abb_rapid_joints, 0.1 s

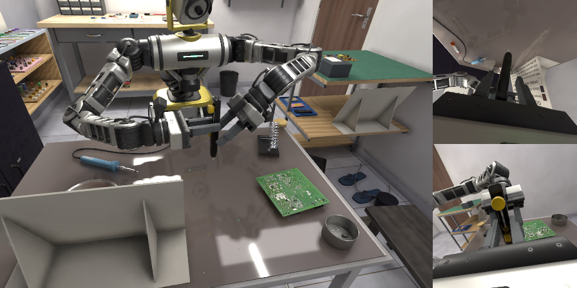R joints 54 38 -48 86 -40 57 -72, 500 -42 925, 1 100 0, 100 -1 0, 22. L joints 95 29 -92 84 -53 54 134, 501 -30 888, -1 -74 -67, 100 -1 0, 47. Torso joints 242. Base. Camera 1020 -217 1242, -78 27 -57, 31 95 3
T_ROB_R: MoveAbsJ [54.2,37.8,-47.5,86.2,-39.6,57.0,-72.4], vmax, fine, tool0;
T_ROB_R: g_MoveTo 21.5;
T_ROB_L: MoveAbsJ [95.1,28.9,-91.6,83.5,-53.1,54.1,133.8], vmax, fine, tool0;
T_ROB_L: g_MoveTo 47.0;
Set_torso [241.9];
Set_base [0.0,0.0,0.0];

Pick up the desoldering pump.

T_ROB_R: MoveAbsJ [54.1,37.8,-47.5,86.2,-39.6,56.9,-72.4], vmax, fine, tool0;
T_ROB_R: g_MoveTo 0.1;
T_ROB_L: MoveAbsJ [94.6,27.8,-92.0,83.3,-53.8,52.9,134.2], vmax, fine, tool0;
